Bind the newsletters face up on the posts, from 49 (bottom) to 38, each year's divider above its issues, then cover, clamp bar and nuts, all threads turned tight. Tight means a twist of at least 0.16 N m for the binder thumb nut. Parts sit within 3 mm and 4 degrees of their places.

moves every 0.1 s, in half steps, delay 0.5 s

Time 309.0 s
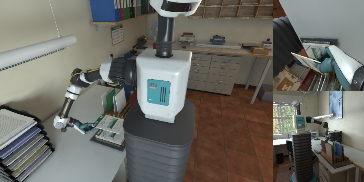C530 R421678443595495530508599492000t516539624i521552625m504551624r488550621l473555608e413590446

hold
hold
hold
R495506499502502499500
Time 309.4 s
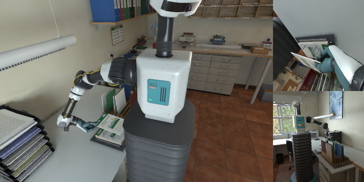C530 R422681448597494525506600497000t515539624i521552625m504551624r488550621l473555608e416594448

R495510499
R493516500502502496500
R493518500502502496500
R495522496502502496500
R496522498502502496500
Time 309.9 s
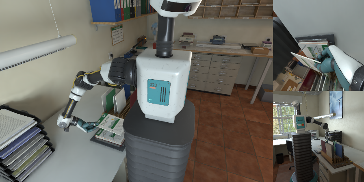C530 R422681448597494525507600497000t515539624i521552625m504551624r488550621l473555608e416595448

R498524497
R496522498
R495522499
R496522500
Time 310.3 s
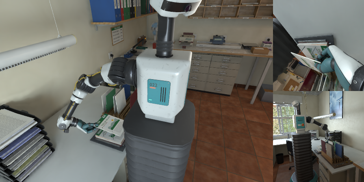C530 R421684448597493523508600498000t515539624i521552625m504551624r488550621l473555608e418600447

R497522499
R497520499
R497516499
hold
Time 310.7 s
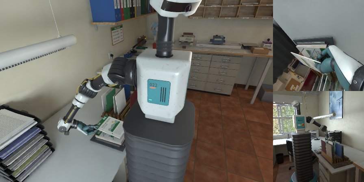C530 R422688447597491522509600499000t515539624i521552625m504551624r488550621l473555608e421606444

R497506499
hold
hold
R496506500501500502500
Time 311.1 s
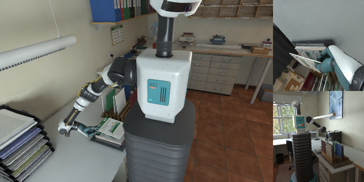C530 R422691447597491522509600499000t515538624i521552624m504551624r488550621l473555608e423611440

R496510500501500506500
R494510501502500511500
R494510501502498515500
R494510501501498518500
R496510500499498522500
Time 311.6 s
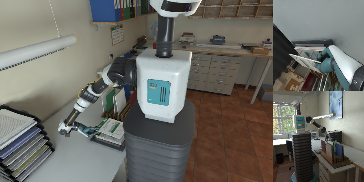C530 R422692447597491523509600499000t515538624i521551624m504551624r488551621l473555608e423612440

R497510499497500523500
R499508498496500521500
R501506497496500514500r501493497
R502504499496500509500r501492496
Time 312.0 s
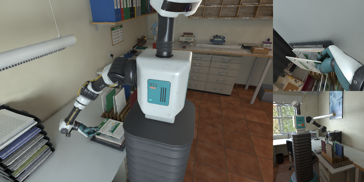C530 R422693447597499523501600500000t514538624i521550624m504552624r488552622l473555608e423609443

Rt501531485i498483491
hold
hold
R497504499501500502500t500516494i499491496m500496498r501496498
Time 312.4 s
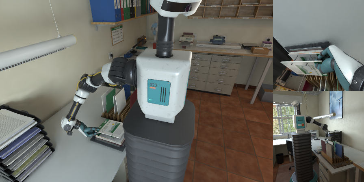C530 R422695447596513524488599497000t513538624i521550624m504552625r487554622l473555608e421600449

R496504500t499500500i499500500m500499500r500499500
R490504503t500498500i500502500m500502500r500502500l500502500
R482504506499500503500t500496500i500504500m500504500r500504500l500505500
R471502510499500505500t501496499i500508500m500509500r500507499l500507500
R460500512500498507500t501497500i500508501m500508500r501505498l500506501
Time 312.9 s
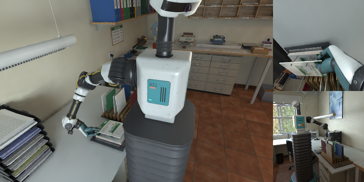C530 R422695447596516524485599496000t513538624i521550624m504552625r487554622l473555608e419596450

R456494508495496508500m500504500r500504499l500504501
R458488499492492507500t501500501i500503501r500501500
R470484481485484502500t501501500
R485484455477474497500r500499500
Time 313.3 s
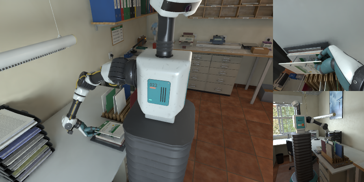C530 R421695447596517524484599496004t513534624i521552624m504554625r487558623l473557608e419597450

R503486431467462492500
R516488414462452487500
R523488405460448487500l500501500
R528486402457446486500
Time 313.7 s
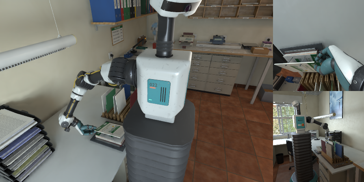C530 R413694449594522525479597492015t514531624i521560625m504561625r487563621l473563609e417594448

R528482407458446488500
R532480409457444486500
R533478413458446488500
R535474417458446488500
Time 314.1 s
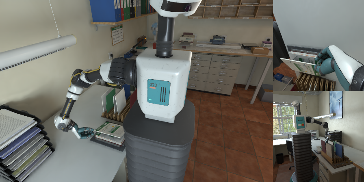C530 R413690438587525542487594469014t515532624i521561625m504561625r487562622l473563609e413591446

R537470420459446489500
R539468424459446489500
R540466426458446488500
R538464427456444489500
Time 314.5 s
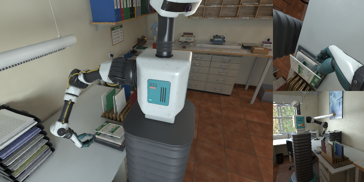C530 R419687421569534564512582443014t515532624i521561625m504561625r487562622l473564609e411590443

R534462429456448489500
R531462426455450487500
R523464421451452485500
R518466417450456483500
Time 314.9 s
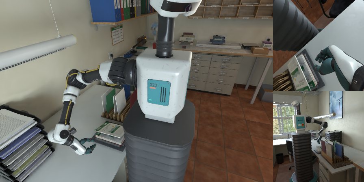C530 R426681406546550574541562433014t515532624i521561625m504561625r487562622l473564609e409589440

R515464415449458484500
R513460411446458483500
R512456414447456485500
R511454417447456485500
